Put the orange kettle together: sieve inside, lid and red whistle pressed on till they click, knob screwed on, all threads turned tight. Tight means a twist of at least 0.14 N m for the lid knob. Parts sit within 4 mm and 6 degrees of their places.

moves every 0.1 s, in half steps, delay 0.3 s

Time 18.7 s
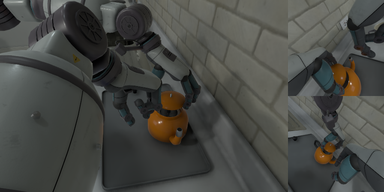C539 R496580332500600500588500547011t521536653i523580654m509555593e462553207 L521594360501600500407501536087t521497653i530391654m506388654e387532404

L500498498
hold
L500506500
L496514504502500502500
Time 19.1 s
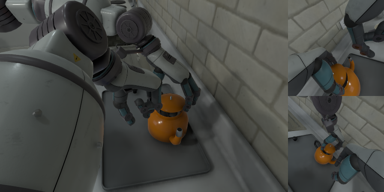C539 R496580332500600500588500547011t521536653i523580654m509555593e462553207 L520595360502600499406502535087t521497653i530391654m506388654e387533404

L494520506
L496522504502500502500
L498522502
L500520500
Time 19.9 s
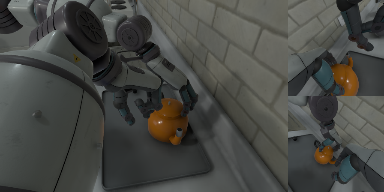C539 R496580332500600500588500547011t521536653i523580654m509555593e462553207 L520601361500600500407500536087t521497653i530391654m506388654e388535405

hold
L500498500t500489500i499507500m500503500
L500494500t500496500i500502500m500501500
L500486502498500498500t500501500i500499500m500499500
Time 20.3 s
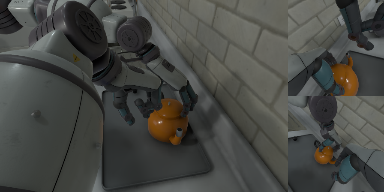C539 R496580332500600500588500547011t521536653i523580654m509555593e462553207 L520601361500600500407500535087t521497653i530391654m506388654e388535405

L500480504
L498478506t500501500i500499500m500499500
L498478506500500498500i500499500m500498500
Lt500503500i500495500m500496500
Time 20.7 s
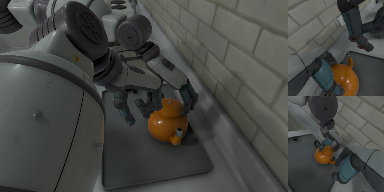C539 R496580332500600500588500547011t521536653i523580654m509555593e462553207 L520600361501600499407501535090t521499653i530390654m506387654e387535405

L500494502t500504500i500492500m500495500
hold
Lt500501500
hold
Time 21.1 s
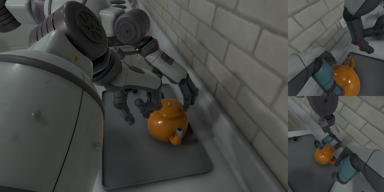C539 R496580332500600500588500547011t521536653i523580654m509555593e462553207 L519596362502600499407502535094t521501653i530387654m506385654e386534406

Lt501495500i500505500m500504500
Lt501492500i500508500m500508500
Lt500489500i500511500m500511500
Lt500489500i500511500m500511500
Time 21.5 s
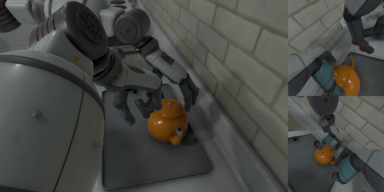C539 R496580332500600500588500547011t521536653i523580654m509555593e462553207 L519596362502600499407502535100t521503653i530382654m506382654e386534406

L500502500t500489500i500511500m500511500
Lt500489500i500506500m500510500
Lt500496500i500505500m500505500
Lt500497500i500504500m500503500
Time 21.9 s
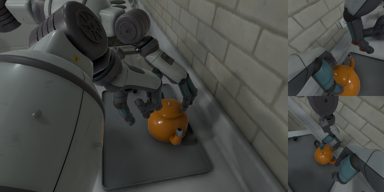C539 R496580332500600500588500547011t521536653i523580654m509555593e462553207 L519596362502600499407502535075t521490653i530395654m506394654e386534406

Li500502500
Lt501488499i500508499m500505499
Lt500499500i500501500m500501500
Lt500493500i500505500m500503500
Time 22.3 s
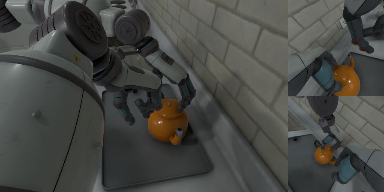C539 R496580332500600500588500547011t521536653i523580654m509555593e462553207 L519596362502600499407502535061t522483653i530402654m506401654e386534406

Lt499504501i500497501m500498501
hold
Lt500504500
hold
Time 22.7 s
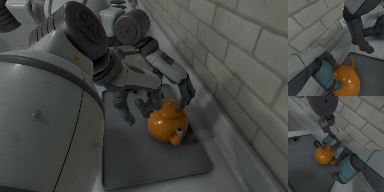C539 R496580332500600500588500547011t521536653i523580654m509555593e462553207 L519596362502600499407502535052t522478653i530406654m506404654e386534406

hold
L500502500
L500506500
L500508502
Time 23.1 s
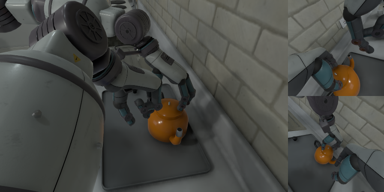C539 R496580332500600500588500547011t521536653i523580654m509555593e462553207 L519596362502600499407502535058t521481653i530403655m506403655e386534406

L500508502
L500510500
L500514500
L500518500
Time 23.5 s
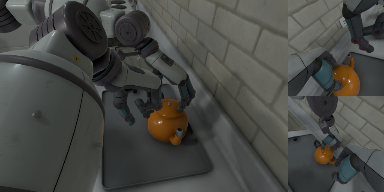C539 R496580332500600500588500547011t521536653i523580654m509555593e462553207 L519597362502600499407502535058t521481653i530403655m506402655e386534406

L500522500
L500526500
L500530502
L500530502m500500501
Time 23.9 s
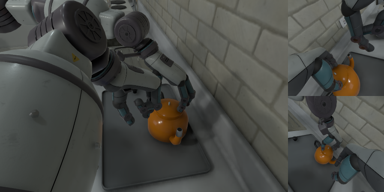C539 R496580332500600500588500547011t521536653i523580654m509555593e462553207 L519598362503600499407503535058t521481653i530403655m506402654e386535406

hold
Lm500501502
hold
hold
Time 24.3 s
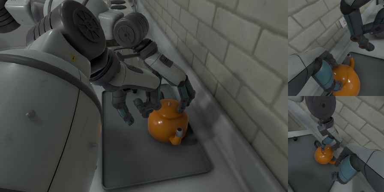C539 R496579332500600500588500547011t521536653i523580654m509555593e462553207 L519598362504600499407504535058t521481653i530403655m506402653e386535406

L500510502t500504501i500496500m500496502
L500490502t500508501i500492500m501491502
L502468502t500511500m501489501
L502446500t500506500i500495500m500493500
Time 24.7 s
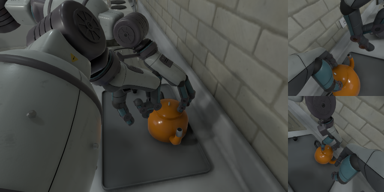C539 R496580332500600500588500547011t521536653i523580654m509555593e462553207 L519598362504600500407504535058t521482653i530403655m506403654e386535406

L498442498t500502500m500499499
L496456498t500499500
L500478500m500502499
hold
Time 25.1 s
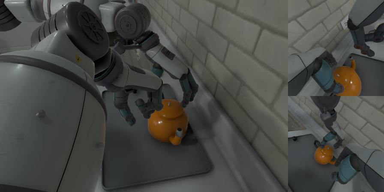C539 R496580333500600500588500547011t521536653i523580654m509555593e462553207 L520591362502600499407502535077t521491654i530395655m506392655e386533405

hold
L500500498
hold
hold
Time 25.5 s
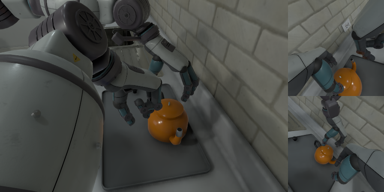C539 R496580332500600500588500547011t521536653i523580654m509555593e462553207 L520587362502600499406502535075t521490654i530395655m506394654e386531404

hold
Lt500502500i499496500m500506498
Lt500509501i496488501m500526488
Lt500518500i494484500m501542466
